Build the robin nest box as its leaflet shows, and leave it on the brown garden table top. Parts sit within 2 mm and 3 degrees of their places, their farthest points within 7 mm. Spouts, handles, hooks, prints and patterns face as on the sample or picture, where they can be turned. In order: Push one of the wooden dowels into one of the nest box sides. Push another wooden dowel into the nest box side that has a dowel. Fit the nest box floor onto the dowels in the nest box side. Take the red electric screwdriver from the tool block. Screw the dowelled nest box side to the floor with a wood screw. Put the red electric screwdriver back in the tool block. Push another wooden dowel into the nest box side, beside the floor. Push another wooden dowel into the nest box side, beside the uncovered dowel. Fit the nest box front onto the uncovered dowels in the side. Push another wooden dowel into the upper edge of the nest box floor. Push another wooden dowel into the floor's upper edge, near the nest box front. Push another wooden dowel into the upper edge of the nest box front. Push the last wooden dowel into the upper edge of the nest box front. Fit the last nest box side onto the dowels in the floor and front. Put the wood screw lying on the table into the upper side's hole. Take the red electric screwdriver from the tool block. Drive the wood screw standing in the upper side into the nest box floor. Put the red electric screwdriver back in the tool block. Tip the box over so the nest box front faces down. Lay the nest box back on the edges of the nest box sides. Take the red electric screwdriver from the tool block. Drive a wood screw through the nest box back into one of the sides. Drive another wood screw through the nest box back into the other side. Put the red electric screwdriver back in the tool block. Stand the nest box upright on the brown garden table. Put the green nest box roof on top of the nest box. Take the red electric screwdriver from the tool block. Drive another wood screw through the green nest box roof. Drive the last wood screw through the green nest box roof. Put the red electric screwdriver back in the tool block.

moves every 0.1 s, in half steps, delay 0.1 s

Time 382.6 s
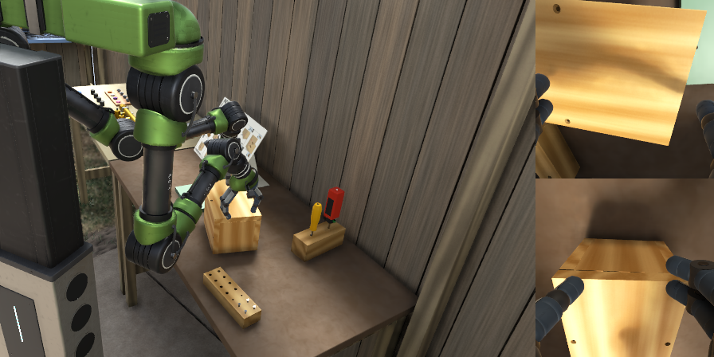C528 R496686538498600506408501460070t500456645i512543646m488543647e447662454 L482683589505599483473517595125t500572646i512430647m488430647e409634539

L497496497
hold
hold
R503498503506510504500t500505500i500496500m500496500 L474500506500498496500
R513500506509522507500i500495500m500495500 L449502512503496492500
R524500512518538512500t500505500i500495500m500495500 L411506520505492490500
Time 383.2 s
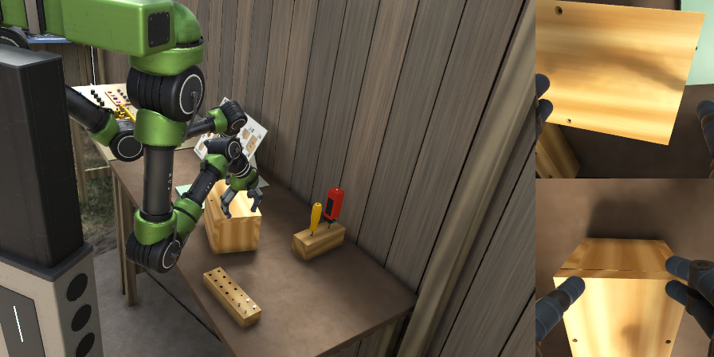C528 R497685538497600507408500462066t500458645i512541646m488542647e448662455 L481682589505599484473517595125t500572646i512430647m488430647e409635539

R531498518522550517500t500504500i500496500m500495500 L383508520506490487500
R535494523528558521500t500509499i500493499m500493499 L361510518508488486500
R536492527530562522500t500502500i500498500m500498500 L349512510508486486500
R536488531532564522500 L344512503508484488500
R534484532534564521500 L343516499507484491500
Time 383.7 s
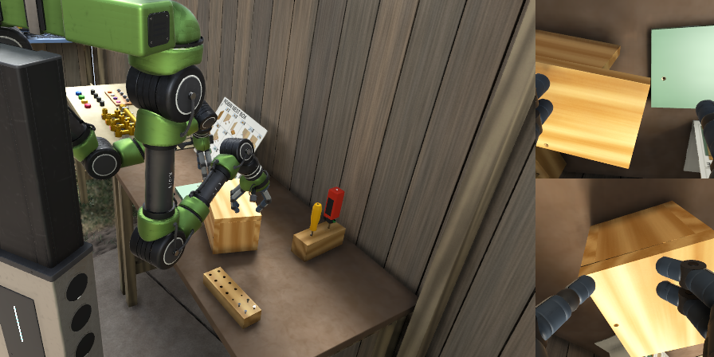C528 R503685543490596525401491494052t500465645i512535646m488535646e449663459 L458684592515598489467516593125t500572646i512430647m488430647e390649535

R532478537534564521500 L345520499507482495500
R528476538537564522500 L347528498506482500500
R523472542537564522500 L350538501506480504500
R518468547537564524500 L353548504503480507500
R513464551535564525500 L358556511499478513500
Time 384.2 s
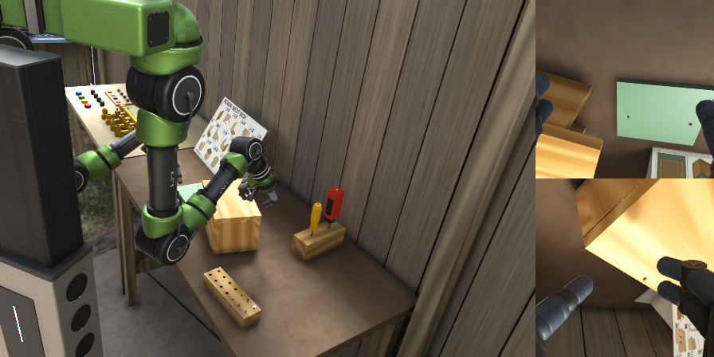C528 R509680551492586551409473531054t500464645i512535646m488536647e451663464 L429689592518598495457512589125t500572646i512430647m488430647e369659524

R508462553535562525500 L364560519494478517500
R500460556536562527500 L376552523490480519500
R497460557537562528500 L390540522488484518500
R488460558537562528500 L410524518487488516500
R484460558536562531500 L430510513488492513500
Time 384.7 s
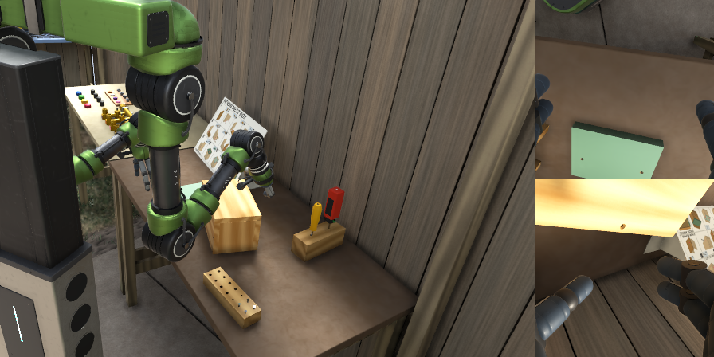C528 R510673562503571571435448555054t500464645i512535646m488536647e454663468 L405699595509599492444512582125t500572646i512430647m488430647e359662518

R478460558534560532500 L455502507
R474462555533560534500
R471466557532560537500 L489500500
R469472553528560538500
R468478551524562540500
